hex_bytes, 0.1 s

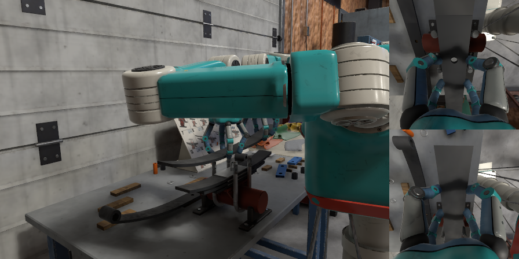R 203 182 922, 11 99 12, 12 11 -99, 58, tips 0 -37 123, 35 0 123, 0 34 122, -38 0 123. L 78 194 769, 1 100 0, 99 -1 10, 58, tips 0 36 122, 36 0 122, 0 -36 122, -36 0 123. Base. Camera 381, 0 17 98, 100 3 0

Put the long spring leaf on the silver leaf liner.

800800800800800800A8D800800800800800800800800800800800800800800800800800800A7C800800800800800800800800800800800800800800800
